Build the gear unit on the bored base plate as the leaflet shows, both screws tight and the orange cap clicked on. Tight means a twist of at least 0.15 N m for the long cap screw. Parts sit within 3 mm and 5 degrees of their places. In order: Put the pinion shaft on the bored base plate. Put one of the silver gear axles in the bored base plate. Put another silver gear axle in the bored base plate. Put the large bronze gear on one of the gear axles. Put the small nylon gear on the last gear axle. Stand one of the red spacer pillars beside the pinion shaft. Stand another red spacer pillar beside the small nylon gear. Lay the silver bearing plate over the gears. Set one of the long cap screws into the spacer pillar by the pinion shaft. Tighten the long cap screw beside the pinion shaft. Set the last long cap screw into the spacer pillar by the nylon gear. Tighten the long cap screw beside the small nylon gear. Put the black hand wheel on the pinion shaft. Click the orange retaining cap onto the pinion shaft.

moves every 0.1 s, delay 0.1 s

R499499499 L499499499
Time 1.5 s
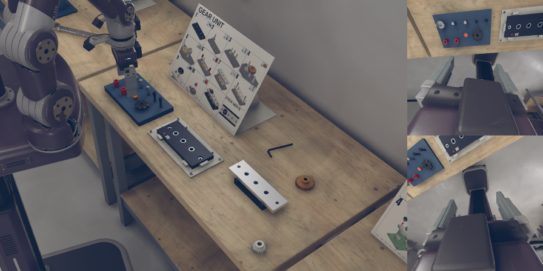C543 R449734548500600499535499407094e423627508 L442753615500600500536500407094e411635597

B499496499
B498485496
B496470493
B494457490
B492447487
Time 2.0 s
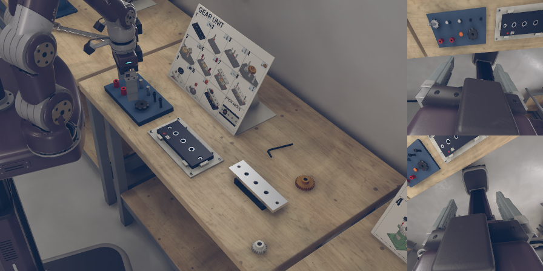C543 R452734538500600498534499406094e425627496 L445753604500600500534500406094e414635585

B491441485
B491440485
B491442486
B492450488
B494460490
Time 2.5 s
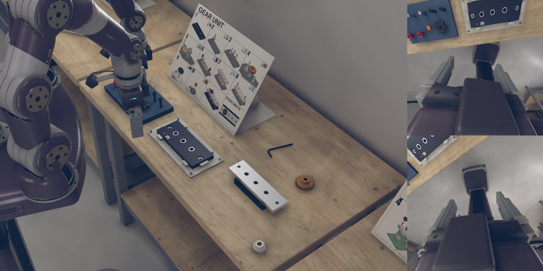C543 R458734505499600499529500404094e428627470 L455752571500600500530500405094e422635560

B497474494
hold
hold
R499500506
hold
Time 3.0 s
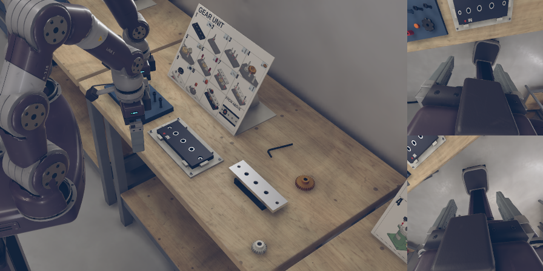C543 R459734496499600499528499404094e430627458 L457753562500600500528500404094e425635548

hold
hold
hold
hold
hold
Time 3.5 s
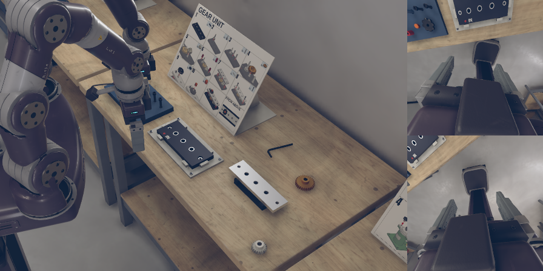C543 R460734495499600499528499404094e430627458 L457752562500600500528500404094e425635547

L497502508500500500460
L496505516500499500460
L494510528500498500460
L492514539500498500474
L489517547501498500500
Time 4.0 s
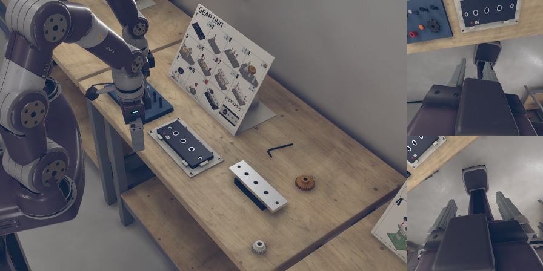C543 R459734496499600499528499404094e430627458 L455756571500600499530499405029e426637552

L488518552501497500500
L488518552501497500500
L489517552501497500500
L489517552
L488518552502498500500
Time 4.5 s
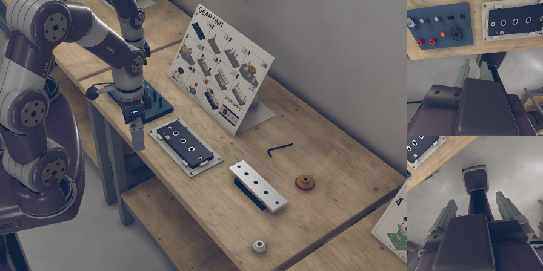C543 R459734496499600499528499404094e430627458 L449766598500600499535499406028e427646571

L488518552502497500500
L489518552502497500500
L489517552501497500500
L488518552501497500500
L488517551502497500500
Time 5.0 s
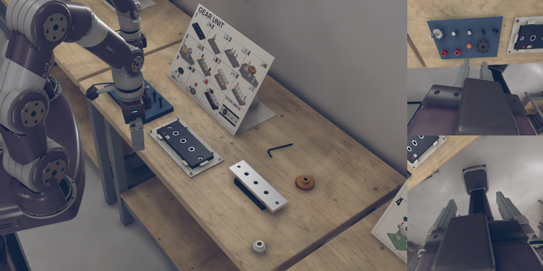C543 R459734496499600499528499404094e430627458 L442777628500600498540498408028e423664592

L489517551502498500500
L489517550501498500500
L490517546501498500500
L492516534502498500500
L495514522502498500500
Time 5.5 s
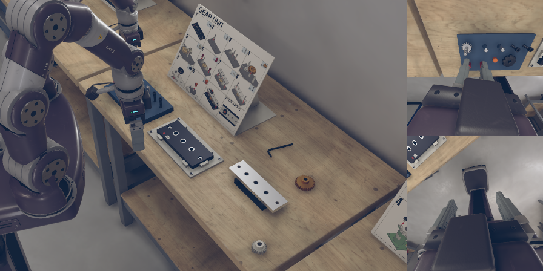C543 R459734496499600499528499404094e430627458 L437786651500600498543498410028e419679602

L498509511
L499505504
L499502500
L500500500
hold
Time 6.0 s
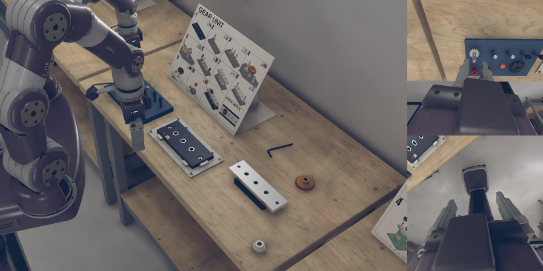C543 R459734496499600499528499404094e430627458 L436790655500600499544500410028e418688605

L500499499
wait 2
L499499499
hold
L499500499
L498504499
L497510499501500499500
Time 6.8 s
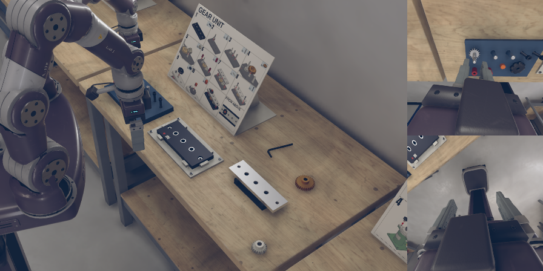C543 R459734496499600499528499404094e430627458 L436791655500600500544500410028e418688605

L498515499
L499518499
L499520499
L499520499
L499517499
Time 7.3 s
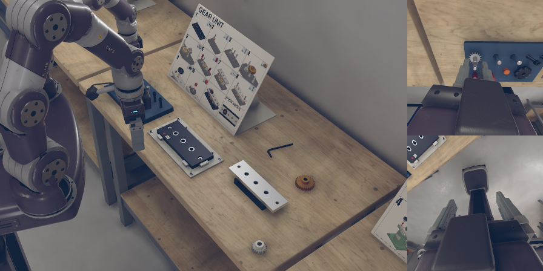C543 R459734496499600499528499404094e430627458 L435800655500600500544500410028e418697606

L499513499
L499506499
hold
hold
L500499498500500500472
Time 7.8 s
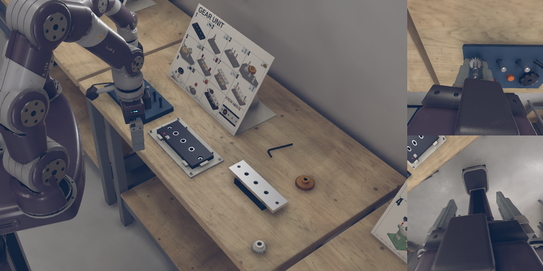C543 R459734496499600499528499404094e430627458 L435805656501600500544500410028e418701606

hold
hold
hold
L499494499
L499486499
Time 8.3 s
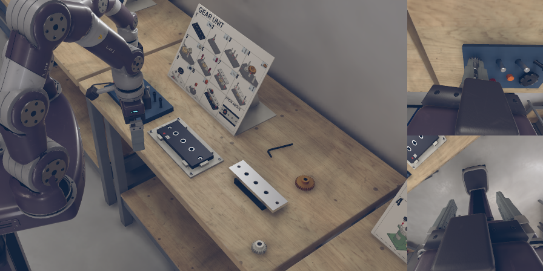C543 R459734496499600499528499404094e430627458 L435805655500600500544500410011e418701606

L500475497
L503463493
L507462486
L511472477
L513484473
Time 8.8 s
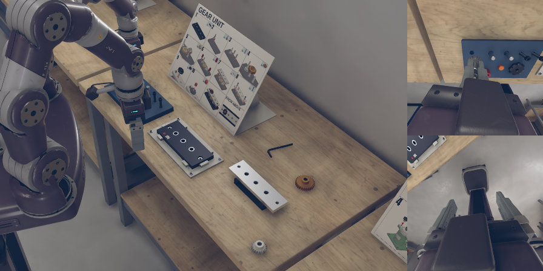C543 R459734496499600499528499404094e430627458 L438790650501600501544501410011e420684603

L513492474
L515496471
L520498463
L524498455
L526498450
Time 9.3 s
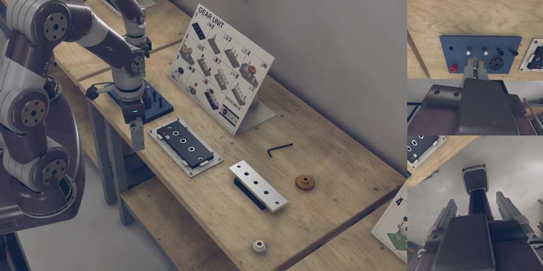C543 R459734496499600499528499404094e430627458 L447789636500600501544500410011e425677598

L526498449
L526498449
L527499450499500500500
L527501450
L527504450
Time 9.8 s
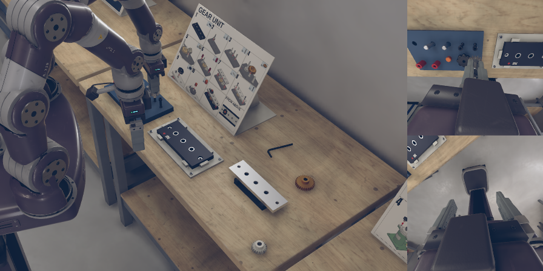C543 R459734496499600499528499404094e430627458 L462788610500600501544501410011e437671585

L526508450
L526511451
L525513453
L521513461
L514512472
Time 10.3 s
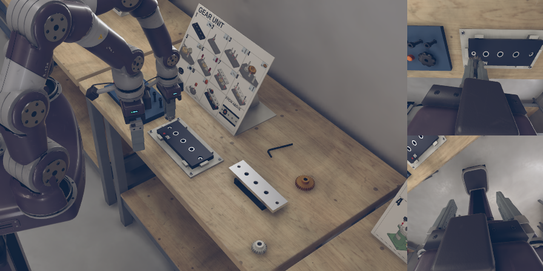C543 R460734496499600499528499404094e430627458 L476794586500600500544500410011e450673570

L508511483
L504508492
L501504498500500500500
L500501499
hold
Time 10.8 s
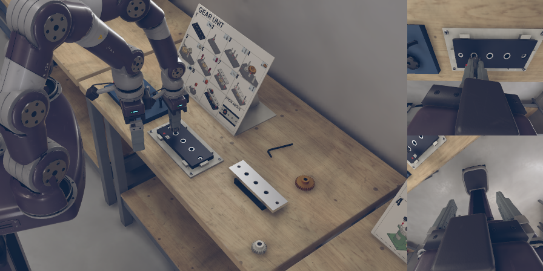C543 R459734496499600499528499404094e430627458 L479799580500600500544500410011e454678566

L499499499
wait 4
L499498498
hold
L499498499
hold
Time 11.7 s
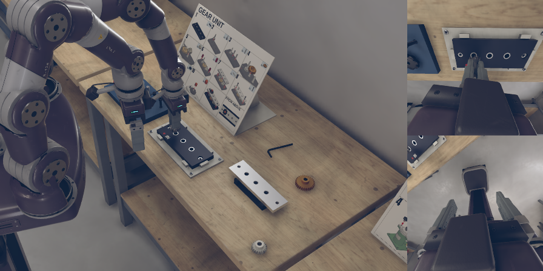C543 R460734496499600499528499404094e430627458 L479799580500600500544500410011e454678566

hold
L500502502
L500506504
L500509503
L500510501
L499510499
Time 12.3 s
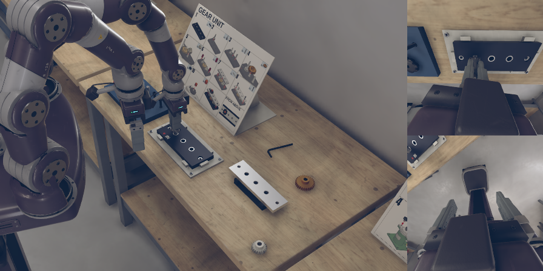C543 R460734496499600499528499404094e430627458 L480802581500600500544500410011e455680567

L499509499
L499505499
hold
hold
hold
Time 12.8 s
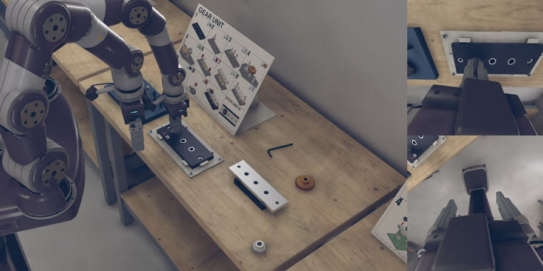C543 R459734496499600499528499404094e430627458 L480805581500600500544500410011e455683567

L499502499500500500510
hold
hold
hold
L499494499
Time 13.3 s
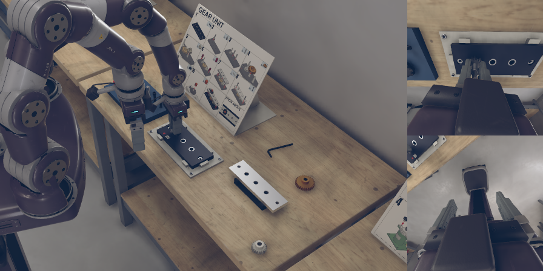C543 R460734496499600499528499404094e430627458 L480806581500600500544500410021e455684567

L499487499
L499477499
L499467499
L498465502
L494470508
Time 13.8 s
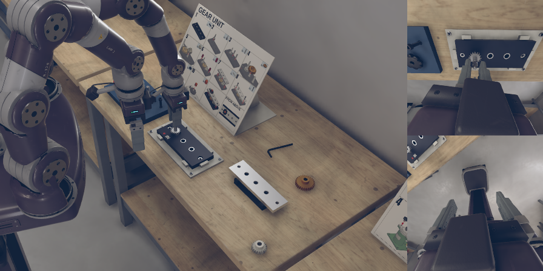C543 R460734496499600499528499404094e430627458 L480795581501600501544500410021e453676566

L489481518
L483492530
L478501540
L475504545
L474504546500500500507
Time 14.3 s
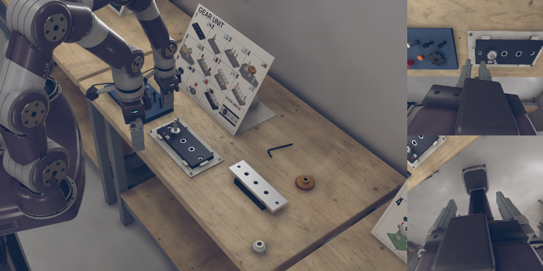C543 R460734496499600499528499404094e430627458 L470789598501600500544500410021e444671576

L473503545
L474503546
L474503546
L474504546
L474504547
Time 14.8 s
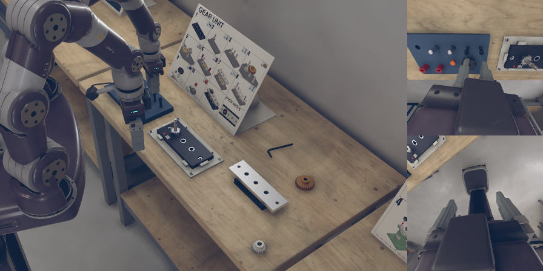C543 R459734496499600499528499404094e430627458 L458791620501600499544499410028e436675588

L474504544
L476504541
L481505533
L487507523
L493508512
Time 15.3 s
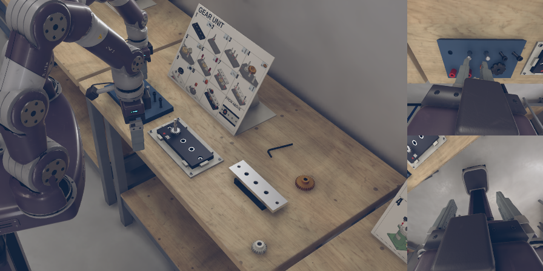C543 R459734496499600499528499404094e430627458 L445795642500600499544499410028e425685600

L497506505
L499503501
hold
L499500499501500500500
hold
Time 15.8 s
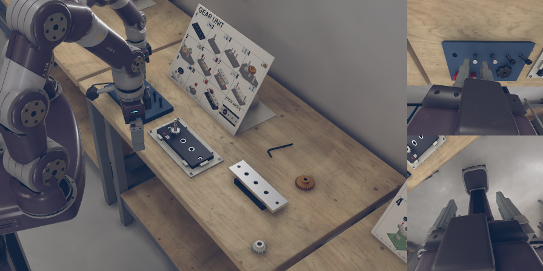C543 R459734496499600499528499404094e430627458 L444797643500600500544500410028e424688601

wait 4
L500498498
hold
hold
hold
L499503499
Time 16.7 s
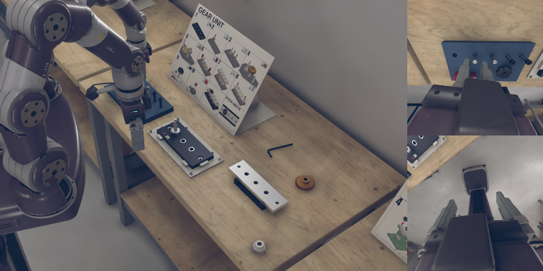C543 R459734496499600499528499404094e430627458 L445797643500600500544500410028e425687601

L499508498
L499512498
L500514498
L500512499
L499509499
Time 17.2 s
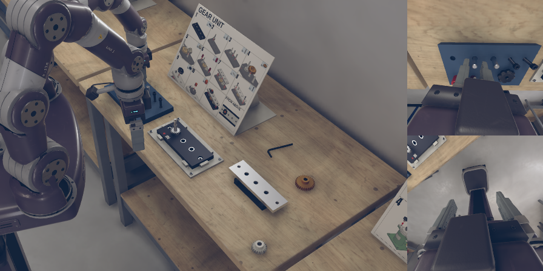C543 R459734496499600499528499404094e430627458 L445803643500600500544500410028e425692602

L499504499
hold
hold
L499498499500500500472
hold
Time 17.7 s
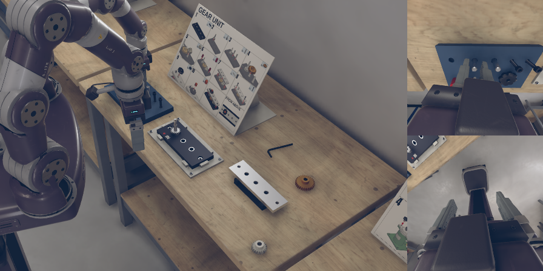C543 R459734496499600499528499404094e430627458 L444805643500600500544500410028e425694602

hold
hold
L500497499
L500491499
L500483499
L500472498
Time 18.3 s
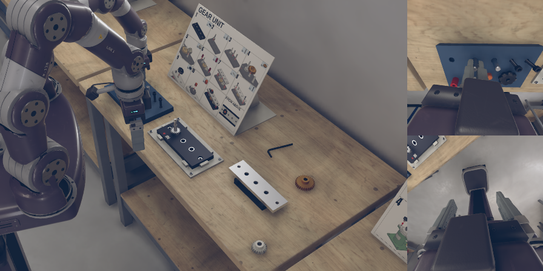C543 R459734496499600499528499404094e430627458 L444804643500600500544500410011e425693602

L501464495
L505468488
L510477478
L517485467
L522489459
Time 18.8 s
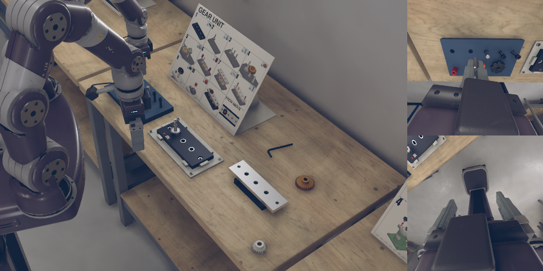C543 R459734496499600499528499404094e430627458 L447790639500600501544501410011e426679598

L524492454
L525492453
L525492452
L525492452
L525492452
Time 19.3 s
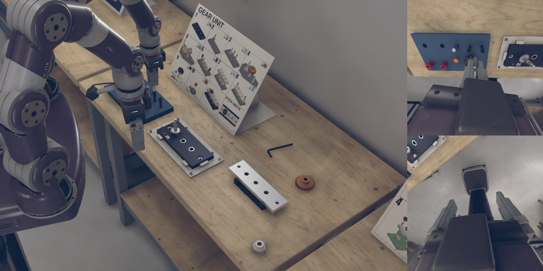C543 R460734496499600499528499404094e430627458 L462785614500600501544501410011e438668582

L525492453
L525493452
L525493453
L523495457
L520498462
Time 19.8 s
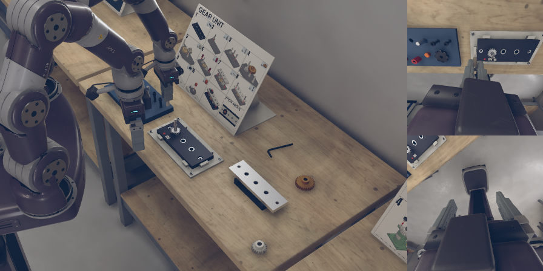C543 R460734496499600499528499404094e430627458 L474782592500600501544501410011e445665570

Re500501500 L516500470e514499484
L512501476
L512506477
L512513476
L509524482
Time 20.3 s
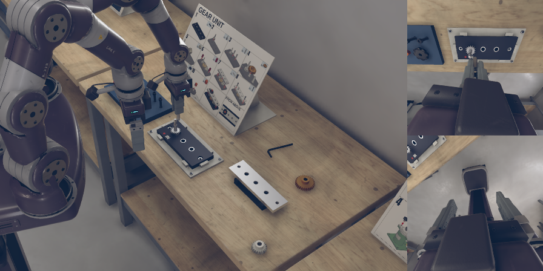C543 R459734496499600499528499404094e430627458 L483783577500600500544500410011e452665561

L504532490
L501529496
L500521499
L500513500
L498507499
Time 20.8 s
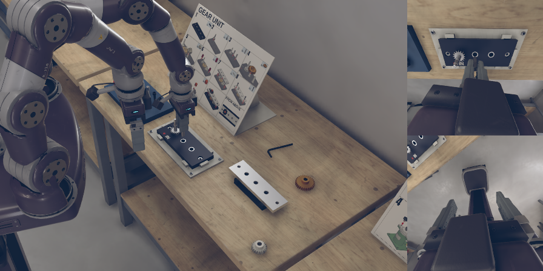C543 R460734496499600499528499404094e430627458 L486796572500600500544500410011e457676559

L499502499
hold
hold
hold
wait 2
L499502500
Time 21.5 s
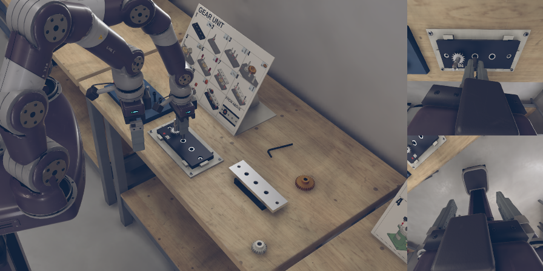C543 R460734496499600499528499404094e430627458 L486799572500600500544500410011e458678560

L500506500
L500507500
L500507499500500500500
L499508499
L499508499
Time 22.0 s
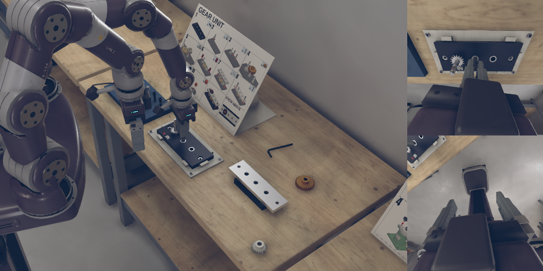C543 R460734496499600499528499404094e430627458 L486803572500600500544500410011e459682560

L499507500
L499506500
hold
hold
L500503499
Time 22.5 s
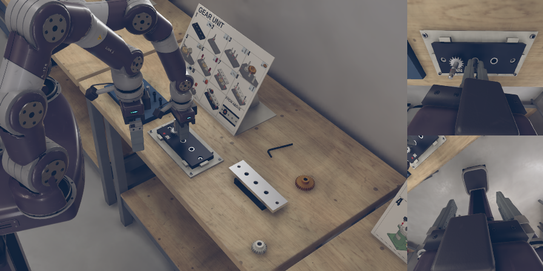C543 R459734496499600499528499404094e430627458 L486805572500600500544500410011e459684561

hold
L500504499500500500510
hold
hold
L499498500
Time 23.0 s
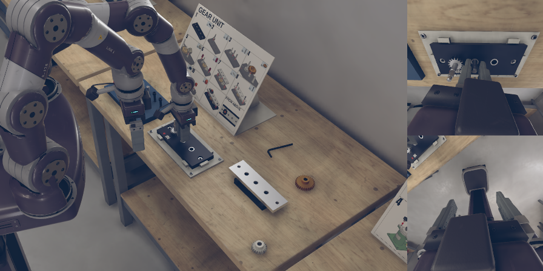C543 R460735496499600499528499404094e430627458 L486806572500600500544500410021e460685560

L498496499
L498490499
L499483499
L499472501
L496466504
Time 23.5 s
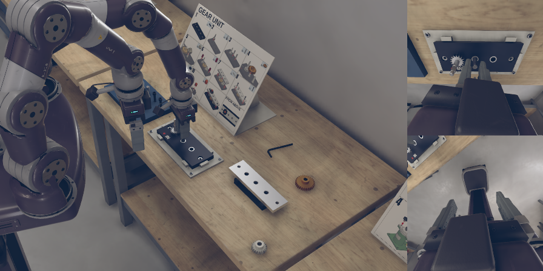C543 R459734496499600499528499404094e430627458 L486801572500600500544500410021e459681560

L492470513
L488480521
L486490523
L487495523500500500508
L485498527
